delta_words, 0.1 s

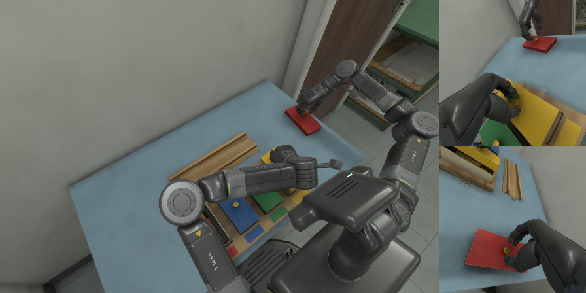R 378 724 645, 0 100 0, -97 -1 -22, 28, tips 15 25 125, 24 68 125, 7 68 125, -10 40 66, -21 39 60. L 222 677 354, 8 99 6, 11 5 -99, 12, tips 15 -32 124, 24 -59 126, 6 -59 125, -10 -41 61, -21 -40 55. Base. Camera 1586, -1 84 54, 100 1 0

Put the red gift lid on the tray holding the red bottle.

R left 1 down 5 away 1 open 1t500500500i500500500m500500500r500500500l500500500 L right 1 down 2 tipaway 0 close 12t501495499i499502499m500502499r500500500l500500500 B500500500
